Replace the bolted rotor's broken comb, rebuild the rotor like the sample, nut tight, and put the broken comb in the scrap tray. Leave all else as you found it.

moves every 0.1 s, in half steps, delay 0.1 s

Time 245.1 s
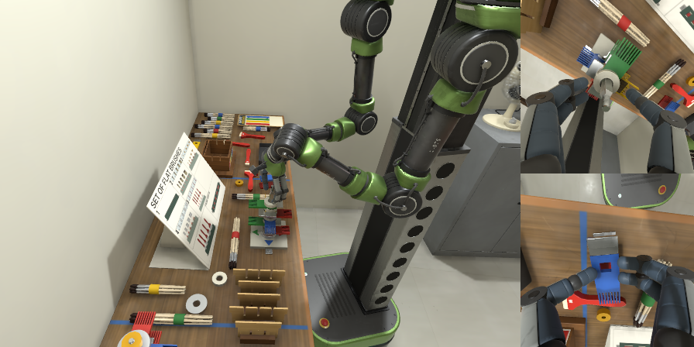C536 R530690506501600500518499402025t500479629i512521631m488521631e612626522 L520651432500600499453500588053t500536645i512465646m488466646e607628406

R502526501 L502528501
R502516501t500506497i500495498m500495498 L502518501t500495500i500505500m500505500
R502508499t500501500i500499500m500499500 L502510499
Rt500498500i500502500m500502500 L502504499i500505500
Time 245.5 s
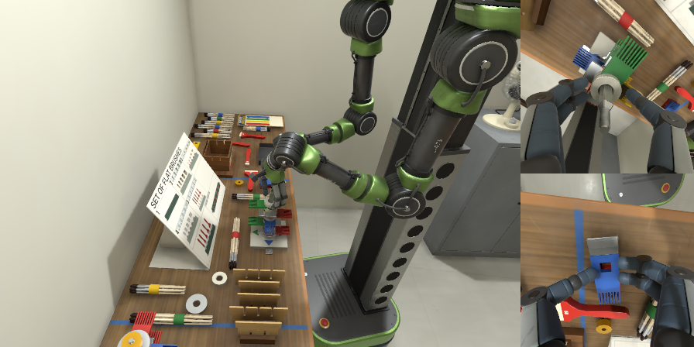C536 R530696506500600500518500402025t500479629i512521631m488521631e612626522 L520657432500600500452500588052t500535645i512466646m488466646e609628406

Rt500497500i500503500m500503500 Lt500496500i500505500m500505500
R502500501t500494500i500506500m500506500 Lt500500501i500501500m500500501
R502500501t500492500i500508500m500508500 Lt500492499i500506499m500506499
Lt500481494i500514496m500514496
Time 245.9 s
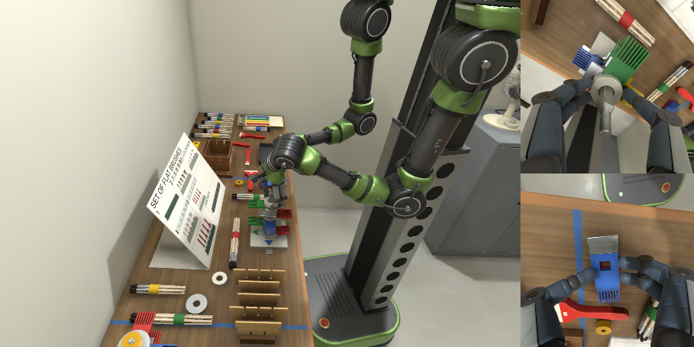C536 R530696506500600500518500402031t500476629i512523631m488523631e611626522 L520658432500600500452500588042t500530645i512471647m488471647e609628406

Lt500472489i500522493m500522493
L502498501t500478492i500518495m500518495
R502494501 L502490501t500481494
R502490501 L502478501t500483495i500517496m500516496
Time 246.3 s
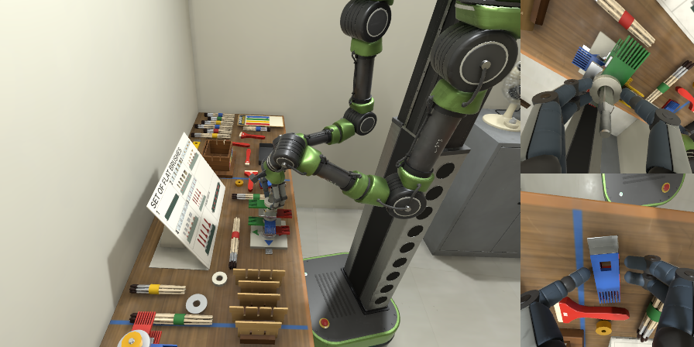C536 R530696506500600500518500402043t500470629i512530631m488530631e611626522 L520658432500600500452500588037t500526644i512472646m488473646e609628406

R502484501 L502460501t500484495i500516496m500515496
R502478499498502499500 L502444501
R504472487492518500500 L502426501t500485496i500515496m500514497
R505468474484536499500 L502414499
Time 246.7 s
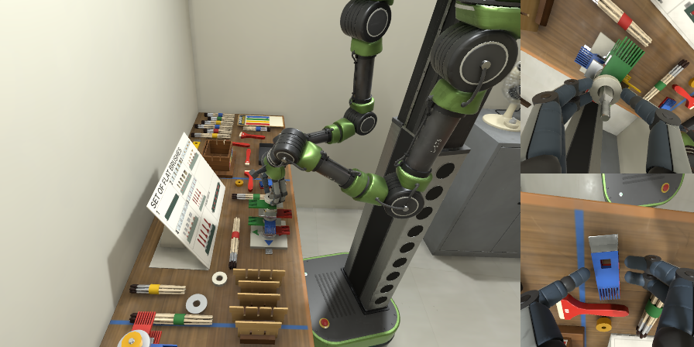C536 R530694506500600500518500402043t500469629i512530631m488530631e612626522 L520652432500600500452500588037t500527644i512472646m488473646e608628406

R507470462475556501500 L502406499t500486496m500513497
R509474455470566502500 L501408498i500514497
R511480449467574505500 L491422489500502500500
R512484445466578509500 L478444477502506501500t500487497i500513497m500512497
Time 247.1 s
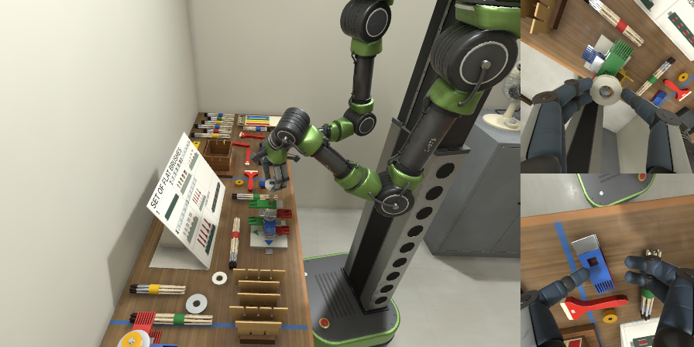C536 R531690500498599487491487401044t500469629i512530631m488530631e611626521 L520637432500600500452500588038t500527645i512472646m488473646e600627407

R515484442466582511500 L455482453501512502500
R514484437469586514500 L435516431501516502500
R513480433473588513500 L418546411501522502500
R514476431478592510500 L408566400503524505500t500487497i500512497m500511498
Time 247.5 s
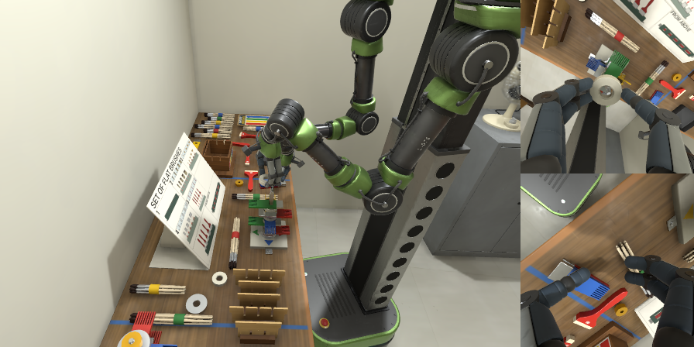C536 R532687490482595473449467421044t500469629i512530631m488530631e614625522 L513632426499600501457499590038t500528645i512473646m488473646e592626406

R513470429484592506500 L403580392503526505500
R513468427487594502500 L401588390502526507500t500488497i500511497
R510462424490594497500 L405594391503528505500m500510497
R508456423492592493500 L412602395503530505500t500489497
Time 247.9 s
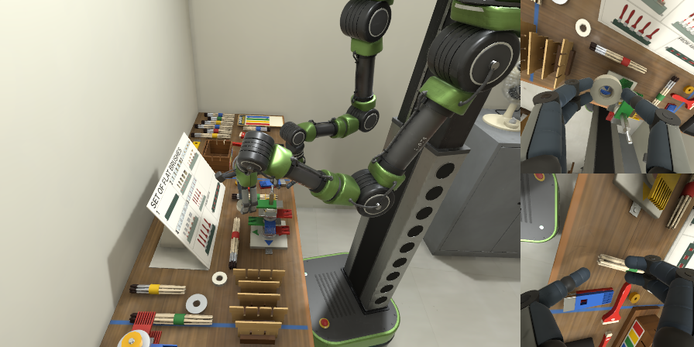C536 R534682478463591479418458462044t500469629i512530631m488530631e614625527 L496645408497600503471497596038t500528645i512473646m488473647e582623401

R508450423493590490500 L424612403499534502500i500510497m500509497
R504446422492588485500 L440624414498536501500m500509498
R502442421492584483500 L465638435492538498500t500488497
R498440422491582481500 L488644457491538495500
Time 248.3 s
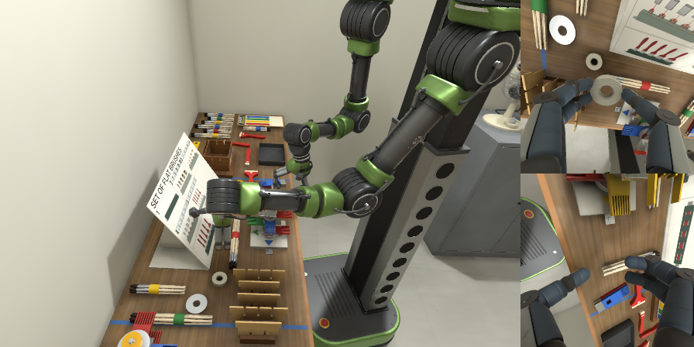C536 R535674465461592496409461512044t500469629i512530631m488530631e606627525 L482664391497600504490496599038t500528645i512473646m488473646e569616393

R495440426492580479500 L502622478491528495500t500487496i500511497m500511497
R492440427490580478500 L507590492
R488446428490580478500 L504560499
R484450428487582480500 L504544501t500487497i500512497
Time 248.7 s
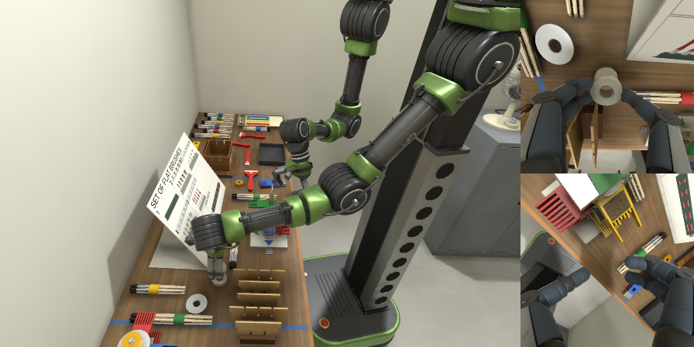C536 R534665452473596508421473555044t500469629i512530631m488530631e595628516 L481685385501600501507499600038t500528645i512473646m488473646e561610390

R477456431485582481500 L504532501
R471462435484580483500 L502522501t500490498i500509498m500509498
R465466442484578485500 L501512502t500496499i500503499m500503499
R458470450483574487500 Lt500501500i500499500m500499500
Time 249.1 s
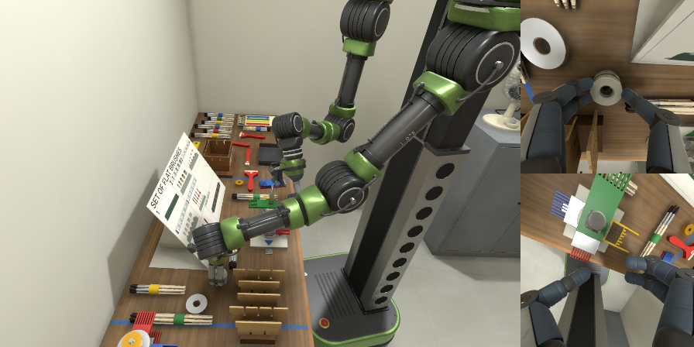C536 R531657440489599510454486587044t500469629i512530631m488530631e586628508 L481692385500600500508500600038t500528645i512473646m488473646e559609390

R447478468483568489500 Lt500502500i500498500m500498500
R442490483484560491500 Lt500503500i500497500m500497500
R457514496489540495500 L502498501t500504500i500496500m500496500
R479534500 Lt500505500i500495500m500494500
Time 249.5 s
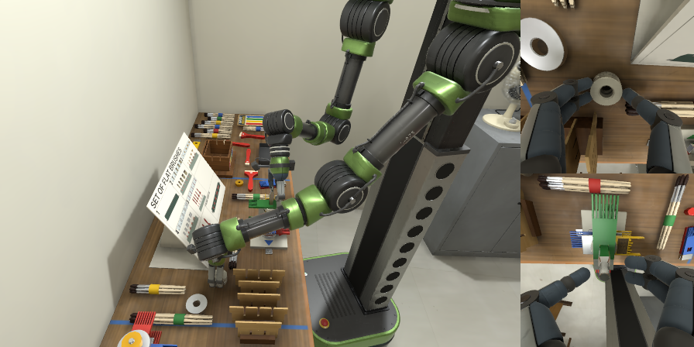C536 R522653433499600503492497600044t500469629i512530631m488530631e581627504 L481693385500600500508500600043t500531645i512471646m488471646e558609390

R496544501498506501500
R501542502
R502532501
R502524501
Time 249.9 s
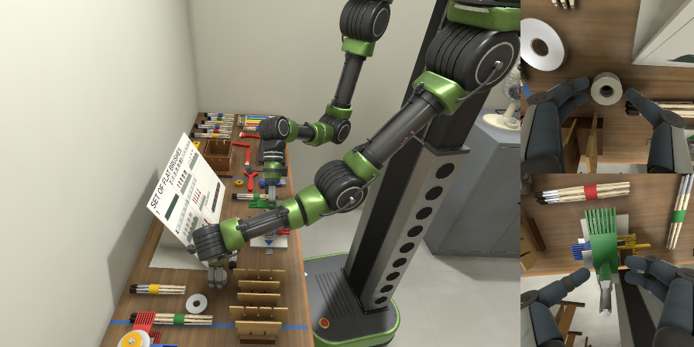C536 R519659432500600500501500600044t500469629i512530631m488530631e582628505 L481693385500600500508500600052t500535645i512466646m488466646e558609389

R502514501
hold
R503502503
hold
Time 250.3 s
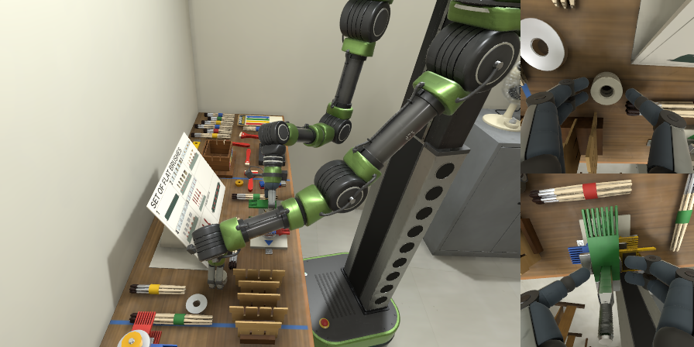C536 R519663432500600500501500600044t500469629i512530631m488530631e583628505 L481693385500600500508500600053t500535645i512466646m488465646e558609389

hold
hold
Rt500504501i500496500m500496500
Rt500511501i500489500m500489500
Rt500505499i500496499m500496499
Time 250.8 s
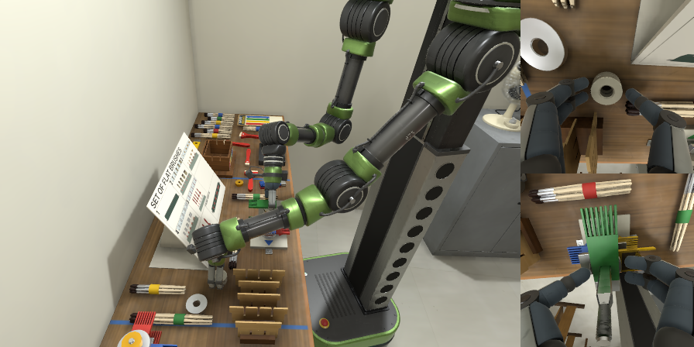C536 R519663433500600500501500600042t500470629i512529631m488529631e583628506 L481693385500600500508500600053t500535645i512466646m488465646e558609389

Rt500502500i500498500m500498500
Rt500502499i500499499m500499499
Rt500510496i500492498m500492498
Rt500517491i500487495m500487495
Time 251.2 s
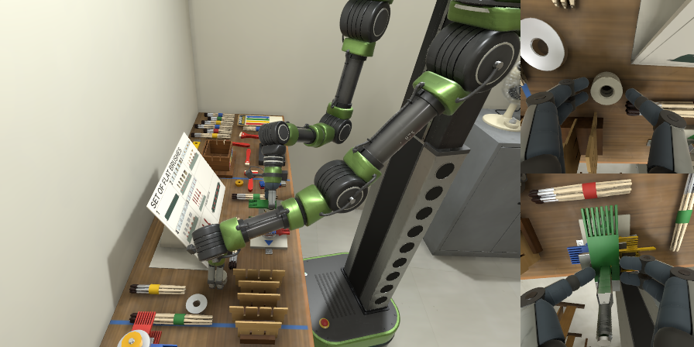C536 R519663433500600500501500600030t500477629i512523630m488523630e583628506 L481693385500600500508500600053t500535645i512466646m488465646e558609389

Rt500518489i500485494m500485494
Rt500516491i500488495m500488495
hold
R502498501
R502496501t500515491
R502494501
hold
R501492502t500515492i500489495m500489495
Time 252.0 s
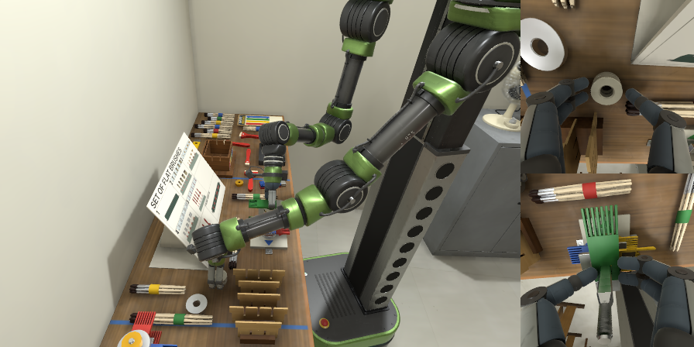C536 R519662432500600500501500600025t500479628i512521630m488521630e583628505 L481693385500600500508500600053t500535645i512466646m488465646e558609389

hold
R502494501
R502494501t500514492
hold
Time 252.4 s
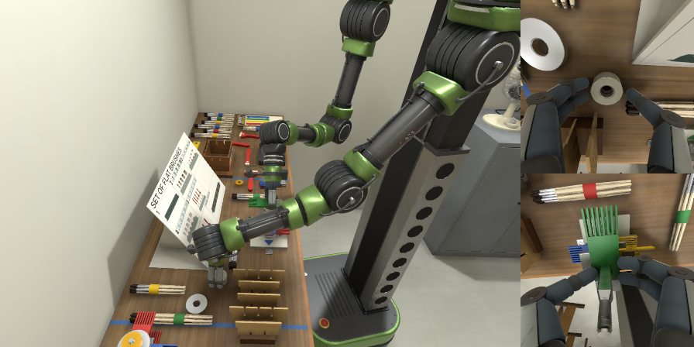C536 R519662432500600500501500600025t500479628i512521630m488521630e583628505 L481693385500600500508500600053t500535645i512466646m488465646e558609389

hold
hold
R501488502
R501476502
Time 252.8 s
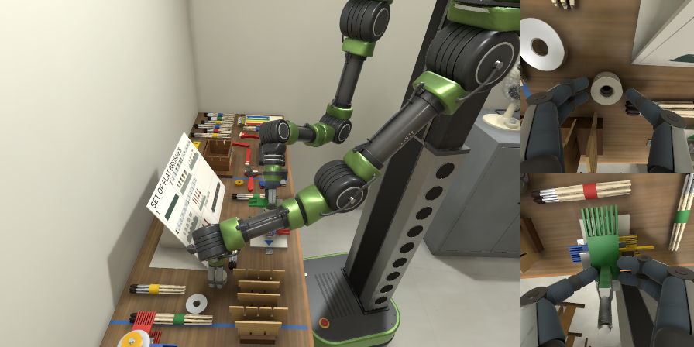C536 R519661432500600500501500600025t500479628i512521630m488521630e583628505 L481693385500600500508500600053t500535645i512466646m488465646e558609389

R501458502
R502442501
R502422501
R502408501
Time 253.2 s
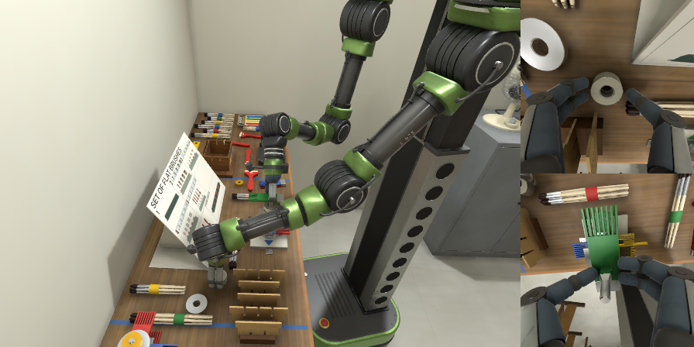C536 R519654432500600500501500600025t500479628i512521630m488521630e581628504 L481693385500600500508500600053t500535645i512466646m488465646e558609389

R501402502
R501404504500498500500
R504420514506488502500
R509442526509476505500
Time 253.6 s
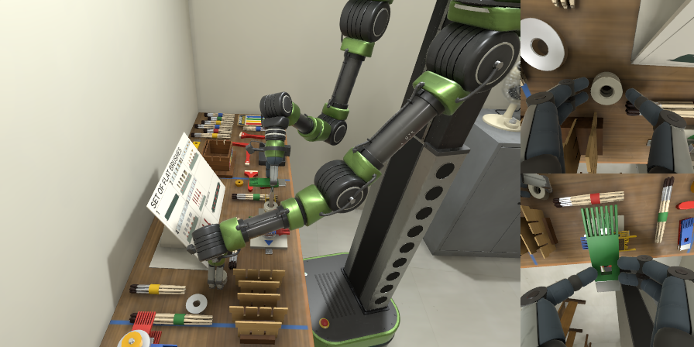C536 R519638433500600500500500600025t500479628i512521630m488521630e577626500 L481693385500600500508500600053t500535645i512466646m488465646e558609389

R515478542514464508500
R517508555515456513500
R520538566518450516500
R520554573518448518500
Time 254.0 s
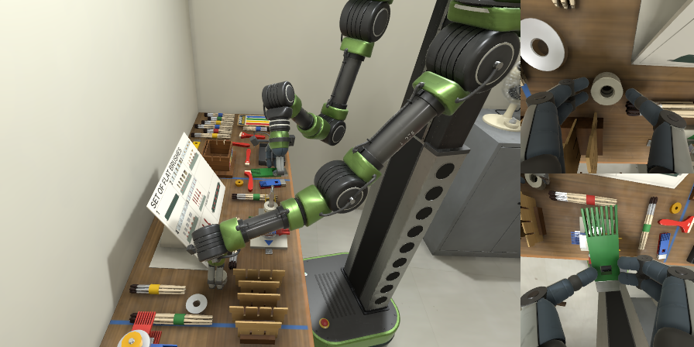C536 R521635440493600507480492598025t500479628i512521630m488521630e575626499 L481693385500600500508500600053t500535645i512466646m488465646e558609389

R523564578517444520500
R522570580517442520500
R522572581515440521500
R522572581515440521500
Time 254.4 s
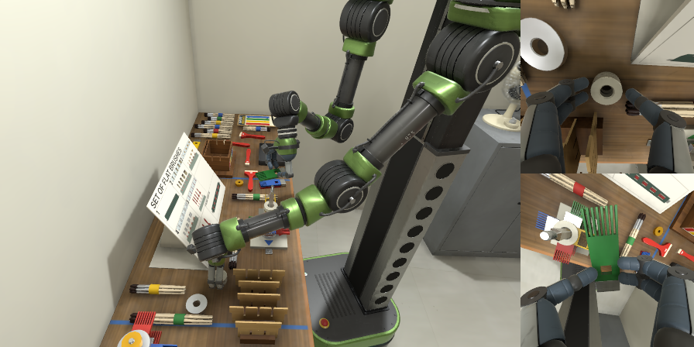C536 R524646453478597512451478584025t500479628i512521630m488521630e585628508 L481693385500600500508500600053t500535645i512466646m488465646e558609389

R521570583513436520500
R520570581513432520500
R519568578511428518500
R515566575511424518500
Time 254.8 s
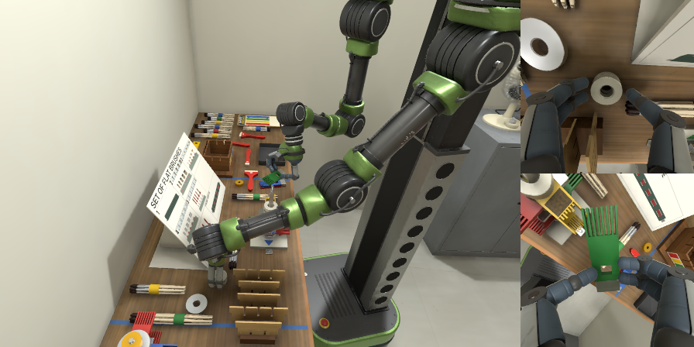C536 R527658467463592508427465559025t500479628i512521630m488521630e600628519 L481693385500600500508500600053t500535645i512466646m488465646e558609389

R513566570513418514500
R510564565513414512500
R509562561514410510500
R508560559514406508500
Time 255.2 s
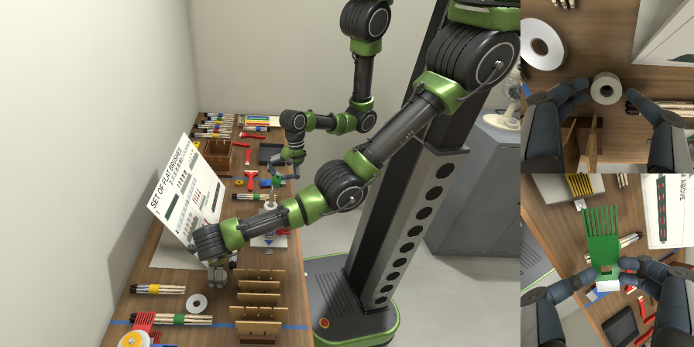C536 R528670479454589494412456516025t500479628i512521630m488521630e613625525 L481693385500600500508500600053t500535645i512466646m488465646e558608389

R504554556515402505500
R501546552516400501500
R497538551518400497500 L502492501
R494530550519402493500 L502484501
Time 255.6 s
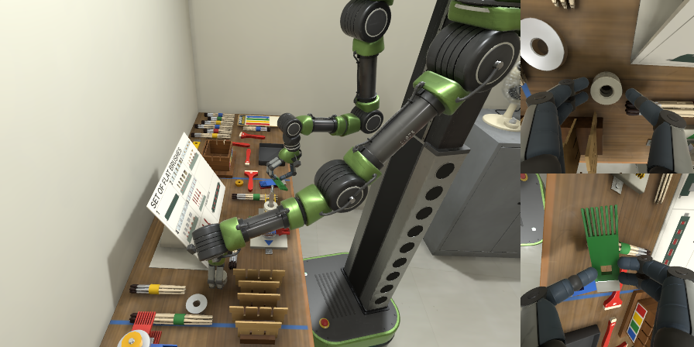C536 R528679488461589476419454463025t500479628i512521630m488521630e618624523 L481693385500600500508500600053t500535645i512466646m488465646e558608389

R490522547524404490500 L502472501
R489514545527406487500 L502460501
R488506540531408486500 L495436503503494505500
R487500538536412485500 L493416510508486509500
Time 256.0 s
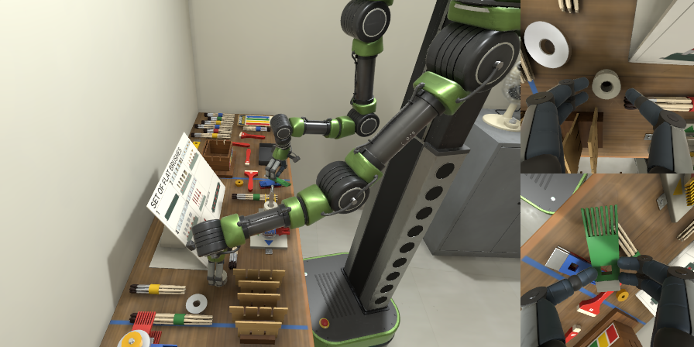C536 R527683496482594472451466419025t500479628i512521630m488521630e613626519 L481688385500600500508500600053t500535645i512466646m488465646e560610390

R488498534539416488500 L499402525508478509500
R489498530538420490500 L513400541508474507500
R490502528537428496500 L535410565505472504500
R491508524532440499500 L559422584502470501500
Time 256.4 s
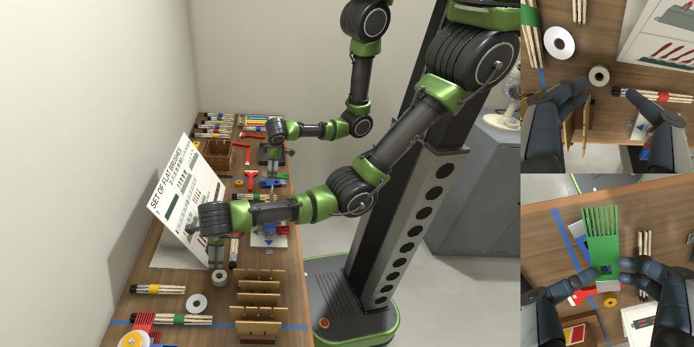C536 R525683502499599488495488401025t500479628i512521630m488521630e607627518 L480672390495600504495496600053t500535645i512466646m488465646e567615392

R495526515521460500500 L579434598498470499500
R500540508 L591442608499468498500
R501546502 L599450610499468496500
R502540501 L603454612500468494500
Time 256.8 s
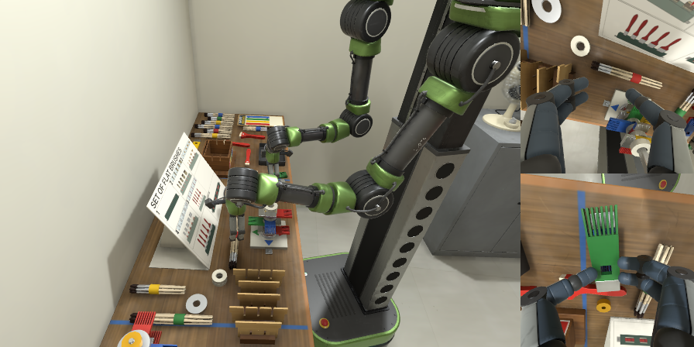C536 R524688505501600500518500402025t500479628i512521630m488521630e607627519 L493661406495600502477497597053t500535645i512466646m488465646e582623400

R500532500 L604460608498468493500
R502522501t500510495i500491496m500491496 L603464603498470493500
R502514501t500504499i500497499m500497499 L598474591500474494500
R502506499t500499500i500501500m500501500 L588486576500478494500
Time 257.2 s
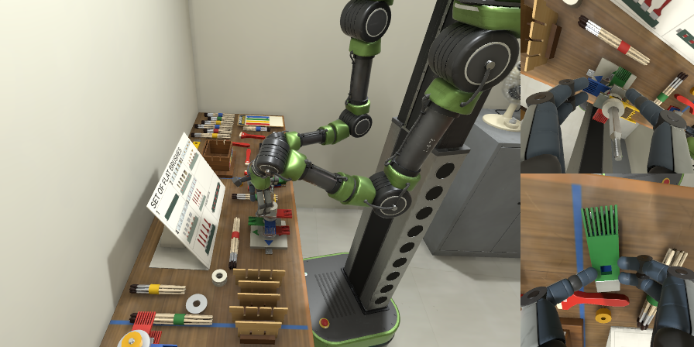C536 R524694505501600500518500402025t500479628i512521630m488521630e606627519 L510654424498600500460499592053t500535645i512466646m488465646e598627405

Rt500498500i500502500m500502500 L561510549501486496500
Rt500496500i500504500m500504500 L531532524
Rt500492500i500508500m500508500 L511532505
Rt500492500
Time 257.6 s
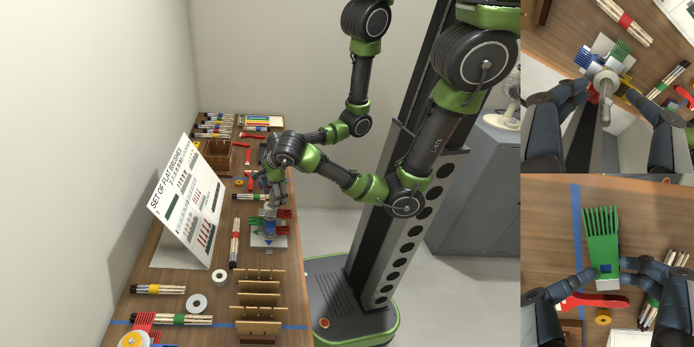C536 R524694505500600500518500402030t500476629i512524630m488524630e606627519 L520656432500600500452500588053t500535645i512466646m488465646e609628406

Rt500494500
Rt500497501
hold
hold
L502512501
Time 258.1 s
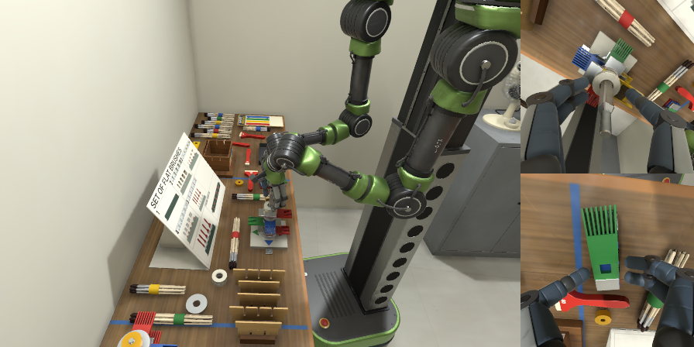C536 R524694505500600500518500402044t500469629i512529630m488529630e606627519 L520658432500600500453500588053t500535645i512466646m488465646e610628406

R502498501 L500524500
R502490501 L502528501
R502478501 L502522501t500496500i500504500m500504500
R502462501 L502514501m500505500
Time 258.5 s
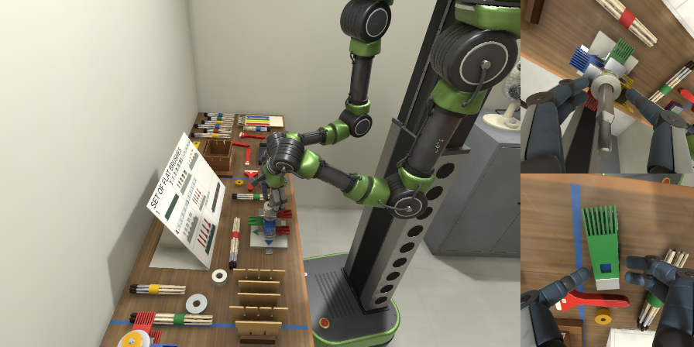C536 R524694505500600500518500402044t500469629i512529630m488530630e606627519 L520661432500600500453500588052t500535645i512466646m488465646e610628406

R502450501 Lt500495500i500505500
R502460501 Lt500496500i500504500m500505500
L502500499t500496500i500504500m500505500
Li500502500m500503500
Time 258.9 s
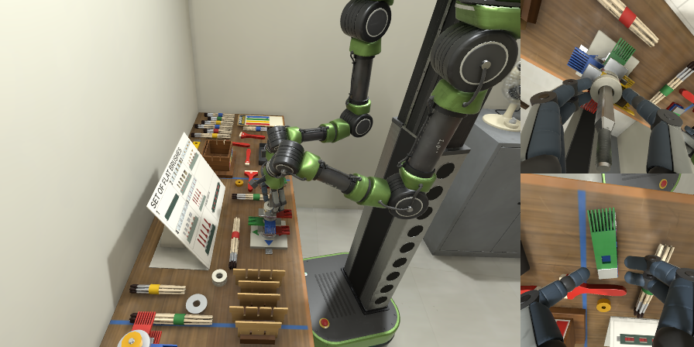C536 R524687505500600500518500402044t500469629i512529630m488530630e607627519 L520663432500600500453500588042t500530645i512471646m488471646e611628406

Lt500486496i500511498m500510498
Lt500476491i500519495m500518495
Lt500475490i500520494m500519494
Lt500478492
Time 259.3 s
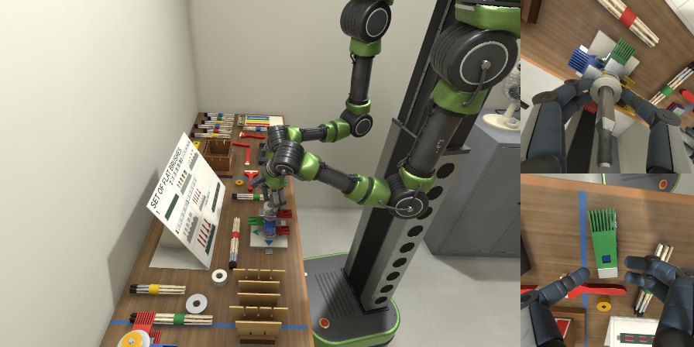C536 R524687505500600500518500402044t500469629i512529630m488530630e607627519 L520663432500600500453500588037t500527644i512472646m488472646e611628406

R501498498 Lt500481494i500518495m500518495
L502500499t500482495i500517495m500516495
Lt500483496i500517496m500516496
Lt500484495i500516496m500515496
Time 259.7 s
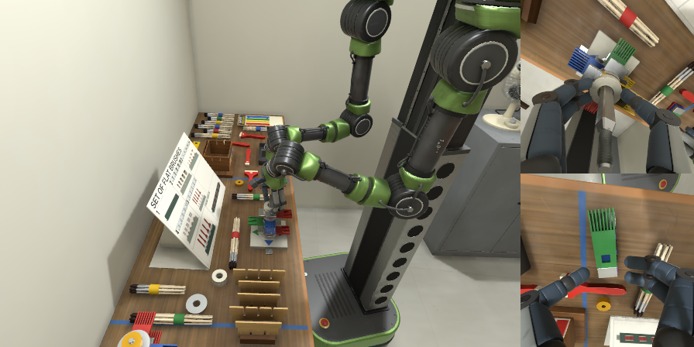C536 R524686505500600500518500402044t500469629i512529630m488530630e607627519 L520663432500600500453500588037t500527644i512472646m488473646e611628406

Lt500484495i500515496m500514496
Lt500484496i500514497m500513497
Lt500485496i500513497m500512497
hold
Rt500498502i500502502m500502502
Rt500488510i500512510m500511510
Rt500472516i500527516m500527516
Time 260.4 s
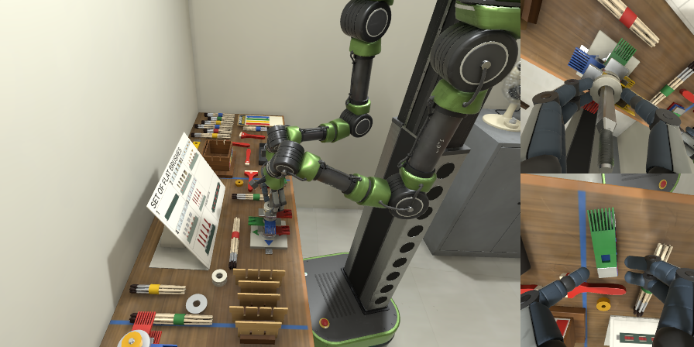C536 R524686505500600500518500402046t500468631i512531631m488531631e607627519 L520663432500600500453500588038t500527645i512472646m488473646e611628405

Rt500463513i500533514m500533514
Rt500469506i500528507m500528507
Rt500483501m500516502
Rt500492500i500510500m500510500
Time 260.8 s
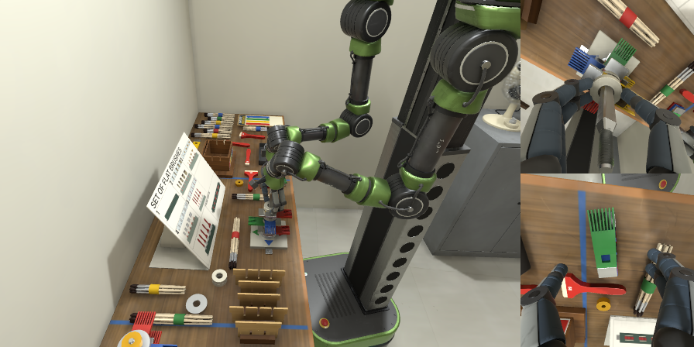C536 R524686505500600500518500402120t500429646i512567647m488566647e607627519 L520663432500600500453500588038t500527645i512472646m488473646e611628405

Rt500497500
hold
Rt500509500i500490500m500491500 L502494501
Rt500512500i500488500m500488500 L502482501t500486496m500511497
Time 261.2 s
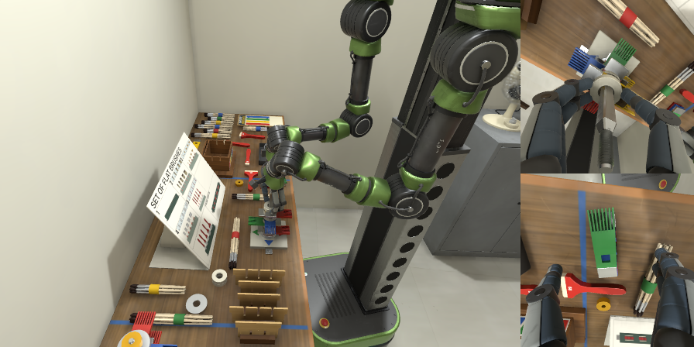C536 R524686505500600500518500402126t500425646i512574647m488573647e607627519 L520663432500600500453500588038t500527645i512472646m488473646e611628405

Rt500511499i500490499 L502464501i500512497
Rt500510499i500491499m500491499 L502442501
Rt500511499i500490499m500490499 L502422501
Rt500512500i500489500m500489500 L502404501
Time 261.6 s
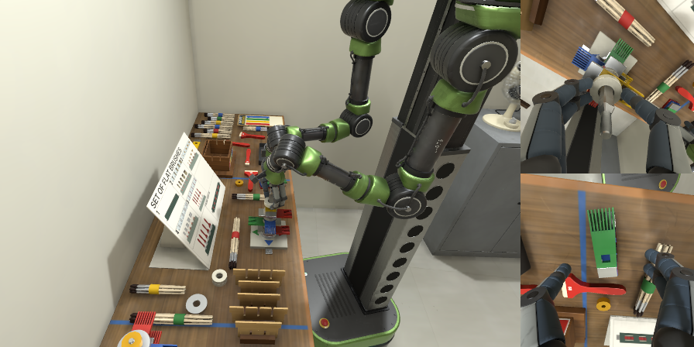C536 R524686505500600500518500402102t500440645i512559647m488559647e607627519 L520656432500600500453500588038t500527645i512472646m488473646e610628406

Rt500513500i500488500m500488500 L500392500
Rt500513500i500487500m500488500 L501386498
Rt500513500i500488500m500488500 L494394492500502500500
Rt500512500i500488500m500488500 L481414478500506500500
